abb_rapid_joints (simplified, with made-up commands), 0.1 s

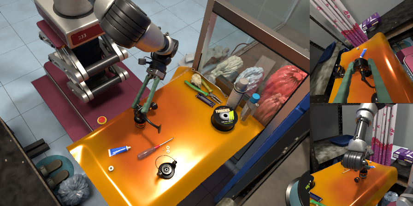R joints 9 84 42 116 70 -103 29, 465 -13 112, 34 -78 -53, -90 -11 -41, 41. Torso joints 27. Camera 898 -342 909, -42 40 -82, 64 77 4
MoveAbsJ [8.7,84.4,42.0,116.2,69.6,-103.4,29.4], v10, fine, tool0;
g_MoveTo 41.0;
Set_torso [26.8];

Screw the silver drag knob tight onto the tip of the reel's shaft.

MoveAbsJ [8.6,85.4,44.3,109.8,76.4,-104.1,30.3], v300, fine, tool0;
g_MoveTo 31.8;
